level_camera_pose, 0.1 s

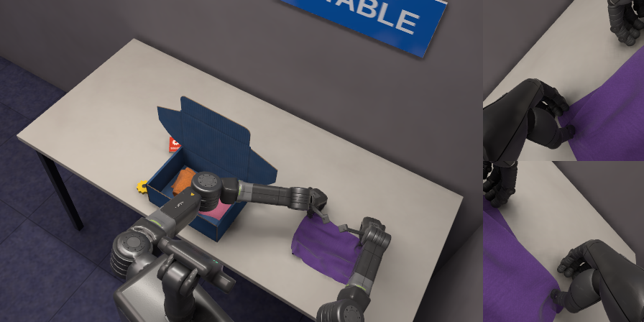R 484 1481 769, 0 100 2, 33 -2 94, 28, tips 15 22 124, 21 66 125, 4 66 125, -13 67 122, -27 68 110. L 325 1482 867, 1 100 1, -71 1 -70, 24, tips 15 -27 124, 20 -67 125, 4 -66 125, -13 -66 122, -28 -68 109. Base. Camera 2297, 3 81 59, 100 -4 0
R621870442500600502533498594028t500500500i500500500m500500500r500500500l500500500 L581870467501600501429501430024t500500500i500500500m500500500r500500500l500500500 B500500500

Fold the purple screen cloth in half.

R621871443501600502533498594040t500492500i500504500m500504500r500504500l500504500 L582871467501600501429501430035t499507500i501498500m500497500r500496500l500497500
